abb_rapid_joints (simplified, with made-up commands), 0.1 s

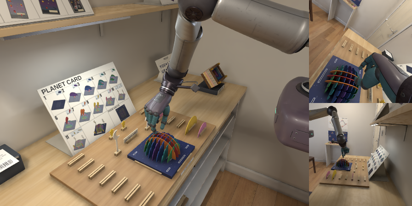R joints -22 73 -41 93 -84 -76 30, 516 61 143, 0 6 -100, 15 99 6, 16, tips 15 23 124, 15 66 125, 7 43 72, -10 39 62, -22 40 56. Torso joints 885. Base. Camera 151 656 632, 48 -74 -48, -84 -55 1
MoveAbsJ [-22.2,73.4,-41.5,92.9,-83.5,-75.9,30.1], v10, fine, tool0;
g_MoveTo 16.2;
Set_thumb [15.4,23.3,123.9];
Set_index [15.2,65.6,125.3];
Set_middle [6.7,43.2,72.0];
Set_ring [-9.6,39.1,62.2];
Set_little [-21.9,40.1,55.6];
Set_torso [885.4];
Set_base [0.0,0.0,0.0];

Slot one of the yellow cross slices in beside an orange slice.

MoveAbsJ [-19.9,68.4,-43.3,100.4,-79.8,-74.5,32.5], v300, fine, tool0;
g_MoveTo 10.1;
Set_thumb [15.0,28.5,124.8];
Set_index [15.3,64.8,125.0];
Set_middle [6.2,43.6,73.2];
Set_ring [-9.6,39.7,63.4];
Set_little [-21.4,39.3,57.0];
Set_base [0.0,-0.1,0.0];
